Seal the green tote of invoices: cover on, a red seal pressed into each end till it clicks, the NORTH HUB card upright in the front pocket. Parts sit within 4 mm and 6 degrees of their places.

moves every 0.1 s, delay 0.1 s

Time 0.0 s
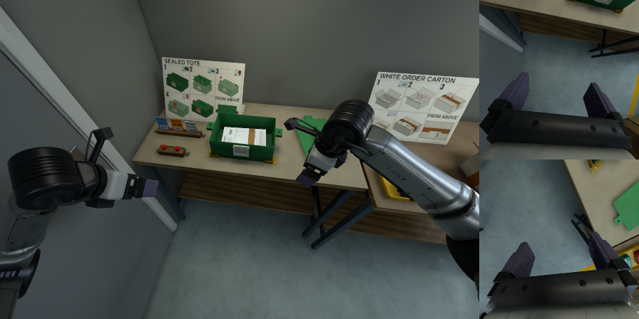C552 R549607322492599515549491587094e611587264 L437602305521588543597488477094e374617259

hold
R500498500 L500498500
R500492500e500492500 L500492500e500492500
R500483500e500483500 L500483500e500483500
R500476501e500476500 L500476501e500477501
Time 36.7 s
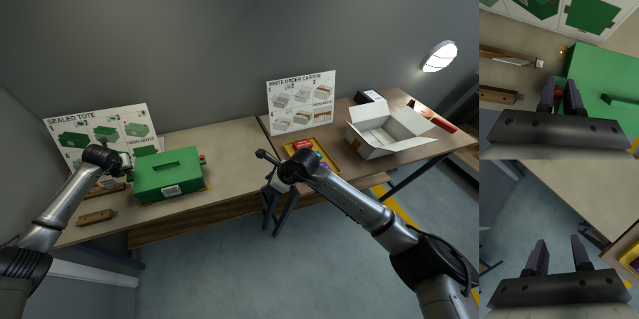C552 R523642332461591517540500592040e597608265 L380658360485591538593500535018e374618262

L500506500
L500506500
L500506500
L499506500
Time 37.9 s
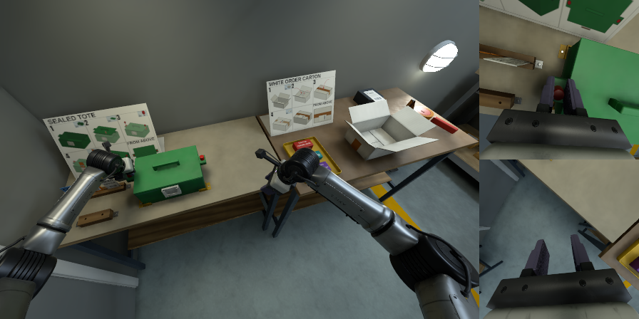C552 R523643332461591517540500592040e597608265 L380664360485591538594500535018e375620261

L500507500
L500505500
L501503500
L501501500
L501499500
L500498500
L500497500
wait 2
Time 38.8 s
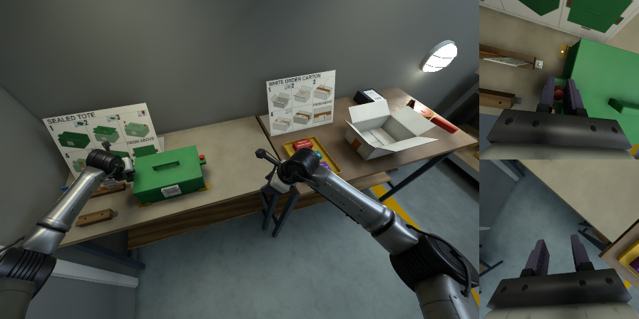C552 R523642332461591517540500592040e597608265 L380664360485591538593500536018e375620261

L500498501500500500514
L500500501
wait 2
L500500500
hold
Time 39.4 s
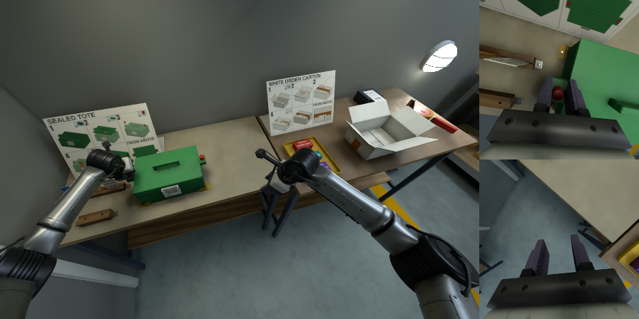C552 R523642332461591517540500592040e597608265 L380664360485591539593500536028e375620262

hold
hold
hold
L500491500500500500530
L498483500
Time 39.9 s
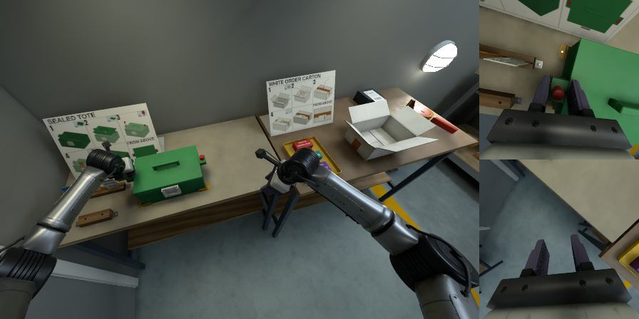C552 R523642332461591517540500592040e597608265 L380664360485591538593500536032e375620261

L489478499e493493499
L477480498500501500500e490491496
L461487495499502499500e487488494
L449494494
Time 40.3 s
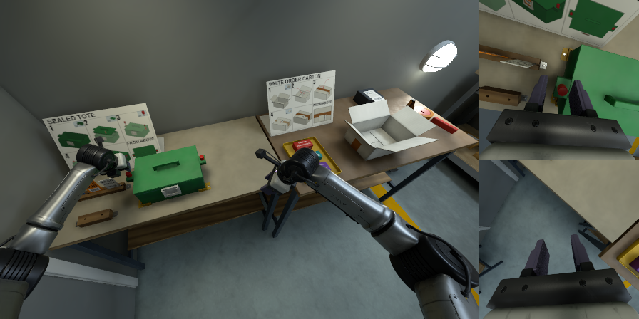C552 R523642332461591517540500592040e597608265 L376656359485591538594500535044e372617261

L444501493498502500500
L443506493498502500500
L445510493499502500500
L447513494499502500500
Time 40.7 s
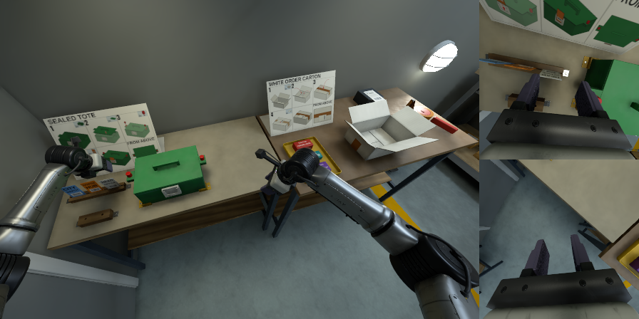C552 R523643332461591517540500592040e597609265 L354656357487592536595500532062e367612259

L456517495499502500500
L468519496
L483518497
L494514499
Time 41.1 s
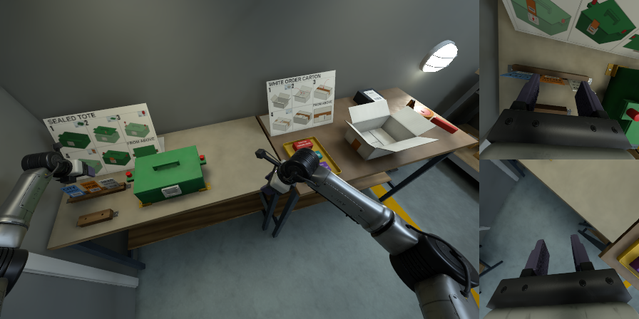C552 R523643332461591517540500592040e597609265 L335662355489593536595500530062e368610262

L499508500
L501503501500500500500
hold
hold
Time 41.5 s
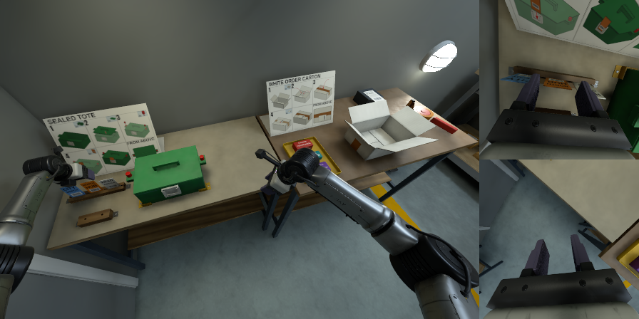C552 R523643332461591517540500592040e597608265 L334666354489593536595500530062e369610263

hold
L500505500
L500511500
L500515500
L500516500499500500500
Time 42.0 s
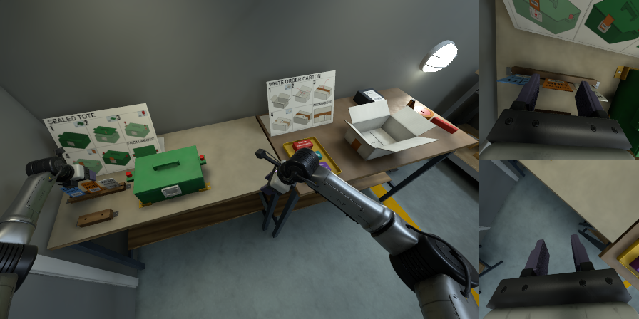C552 R523643332461591517540500592040e597609265 L334669354489593536595500530062e370611264

L500514500
L501511500
L500506500
hold
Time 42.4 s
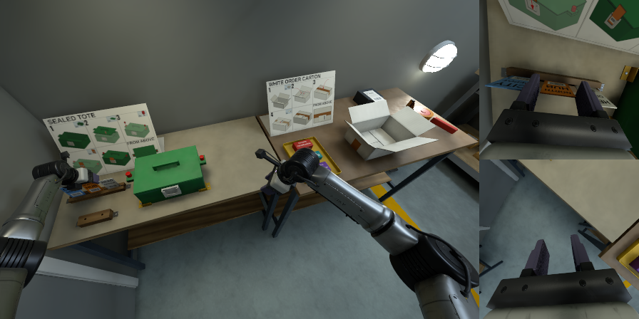C552 R523643332461591517540500592040e597609265 L334675354489593535595500530062e373612266

hold
L500500500500501500460
L500500500500501500460
L500500500500500500460
